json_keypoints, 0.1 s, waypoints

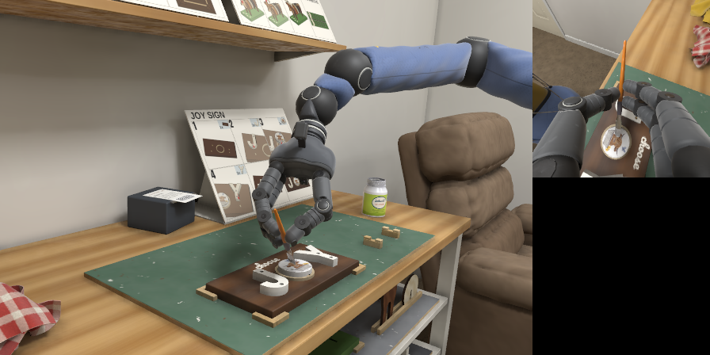R 626 167 123, -26 67 -69, 93 36 0, 2, tips 0 -13 176, 15 11 177, -15 11 178. Base. Camera 238 724 345, 60 -78 -20, -79 -62 5
{"arm": {"points": [657.1, 86.4, 205.9, 615.5, 163.1, 122.8, 635.6, 170.9, 122.8], "thumb": [0.0, -13.0, 175.7], "index": [15.2, 11.0, 177.4], "middle": [-15.2, 11.4, 177.7]}, "base": [0.0, 0.0, 0.000]}

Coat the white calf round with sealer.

{"arm": {"points": [658.8, 84.4, 200.4, 617.6, 161.8, 117.8, 636.3, 169.0, 117.7], "thumb": [0.0, 10.2, 164.4], "index": [15.2, -8.0, 168.6], "middle": [-15.2, -8.4, 167.8]}, "base": [0.1, 0.1, 0.001]}
